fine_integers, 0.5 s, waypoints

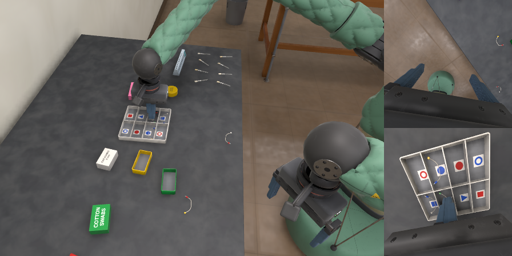R 836 -508 21, 0 0 -100, 80 -60 0, 0. L 789 44 186, 0 0 -100, 0 -100 0, 110. Camera 1123 148 721, -39 -56 -73, -84 53 4
83621,-50808,2135,28032,14114,-42,0,78883,4437,18589,-31394,-9,35,11000

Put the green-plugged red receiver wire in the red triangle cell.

83242,-50526,1820,27981,14243,-47,1500,78906,4424,18571,-31405,-9,22,11000
